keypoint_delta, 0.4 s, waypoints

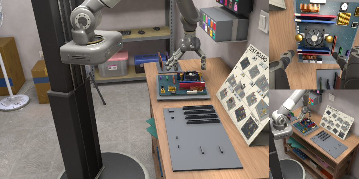R 261 615 1438, 0 100 -1, -100 1 6, 125, tips 0 -77 176, 30 119 162, 0 71 180, -30 123 159. Base. Camera 717, -3 46 89, 100 7 0

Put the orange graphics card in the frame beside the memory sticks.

R500489501494500500503499499t500503500i500506494m500500498r500503497 B500500500
